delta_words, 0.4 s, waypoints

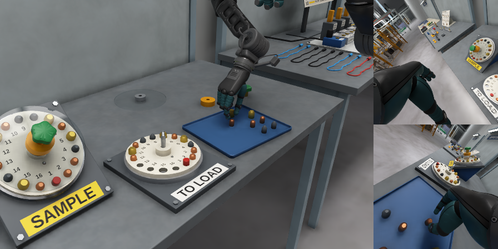R 146 459 949, 0 100 0, -69 0 -72, 14, tips 15 27 124, 15 68 126, 7 44 74, -10 40 66. L 156 71 589, 0 100 0, 68 0 73, 96, tips 15 12 123, 21 -106 124, 4 -106 125, -13 -107 122. Base. Camera 507, 1 47 88, 100 -1 0

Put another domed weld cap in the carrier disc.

R down 22 away 1 open 1t500500501i500500500m500500500r500500500 L down 1 B500500500
